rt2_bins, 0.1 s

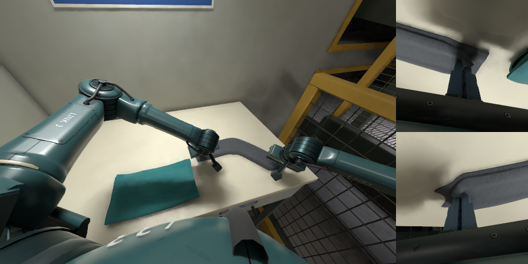R 510 -207 844, 46 -3 -89, 28 95 11, 3. L 485 109 843, 48 20 -86, -54 83 -10, 3. Base. Head 15 42. Camera 110 22 1310, 72 19 -67, 26 -97 0

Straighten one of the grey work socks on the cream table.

0 127 125 128 128 128 128 196 127 130 128 128 128 128 195 128 128 128 128 128
